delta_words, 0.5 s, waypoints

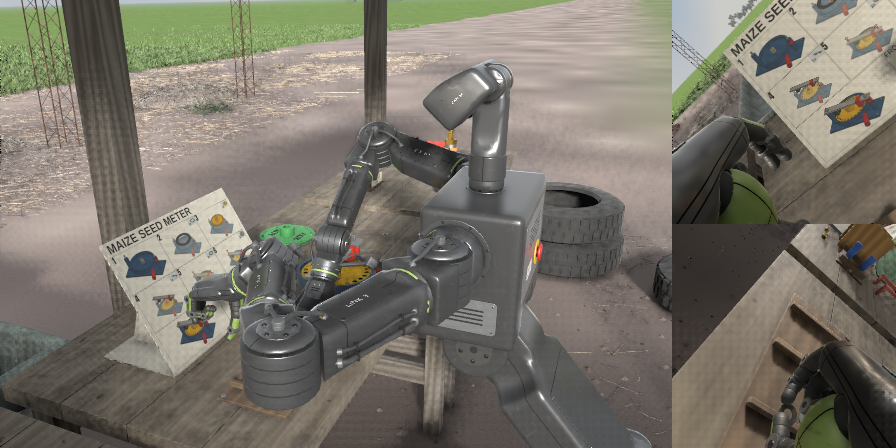R -49 690 1124, 0 100 0, -43 0 -90, 3, tips 18 33 106, 19 57 107, 7 44 67, -10 40 60, -21 40 55. L -238 562 991, -24 97 10, 83 26 -49, 58, tips 15 -10 124, 24 -83 126, 6 -84 125, -10 -40 66, -21 -39 60. Base. Camera 714, -1 35 94, 100 2 0

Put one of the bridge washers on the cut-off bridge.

R up 19 close 2t499504498i501496499m500501498r499502497l500501498 L right 0 close 1t501500500i500499500m500500500r500500500l500500500 B500500500
